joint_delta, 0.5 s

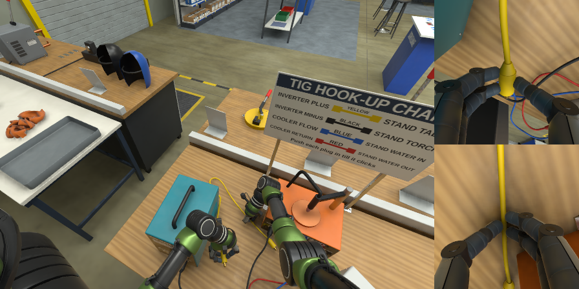R joints -11 24 47 30 -98 48, 519 -82 19, 0 0 -100, 76 -64 0, 2, tips 0 -14 147, 12 7 148, -12 6 148. L joints -25 -16 114 37 -79 134, 306 22 137, -20 -5 -98, 26 -96 0, 14, tips 0 16 144, 12 -16 146, -12 -14 146. Torso joints 834. Base. Camera 111 13 978, 66 11 -74, 17 -99 0

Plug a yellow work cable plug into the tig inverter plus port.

R497501498501501502498t500540473i500471481m500471481 L500500501499500501486t500470484i500528485m500526486 B500500500
